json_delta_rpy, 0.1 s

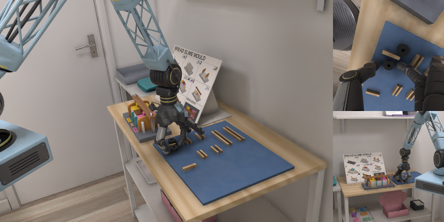R 568 -249 33, 0 0 -100, 98 -17 0, 44, tips 0 -35 176, 30 116 164, 0 32 178, -30 125 157. Camera -215 -858 633, 71 57 -42, 58 -81 -11

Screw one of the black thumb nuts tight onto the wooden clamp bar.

{}
